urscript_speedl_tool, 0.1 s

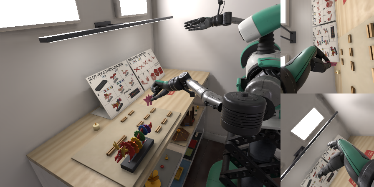R 312 88 1171, -99 14 -8, -8 2 100, 96, tips 15 -12 123, 21 106 124, 4 106 125, -13 107 122, -28 104 102. L 27 410 787, -75 66 -4, 17 13 -98, 0, tips 15 -40 124, 16 -54 126, 6 -45 65, -10 -43 57, -22 -41 52. Base. Camera 580, -4 43 90, 100 10 0

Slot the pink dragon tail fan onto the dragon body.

speedl(in_tool([0.000, 0.000, 0.000, 0.00, 0.00, 0.00]), a=5) # right
rq_move(0) # right
set_thumb([0.000, 0.000, 0.000]) # right
set_index([0.000, 0.000, 0.000]) # right
set_middle([0.000, 0.000, 0.000]) # right
set_ring([0.000, 0.000, 0.000]) # right
set_little([0.000, 0.000, 0.000]) # right
speedl(in_tool([-0.010, 0.145, -0.002, 0.53, 0.04, 0.50]), a=5) # left
rq_move(255) # left
set_thumb([0.000, 0.000, 0.000]) # left
set_index([0.000, 0.000, 0.000]) # left
set_middle([0.000, 0.000, 0.000]) # left
set_ring([0.000, 0.000, 0.000]) # left
set_little([0.000, 0.000, 0.000]) # left
set_base([0.000, 0.000, 0.00])
